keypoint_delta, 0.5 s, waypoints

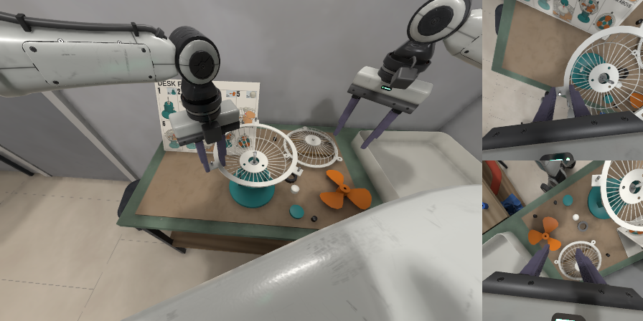R 315 316 340, 0 100 0, -73 0 69, 67. L -73 346 266, -2 100 1, 90 1 43, 34. Base. Head -21 51. Camera 579, 0 78 63, 100 0 0

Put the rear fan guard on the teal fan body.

R500500500 L498502500494500496512501504 B499500500
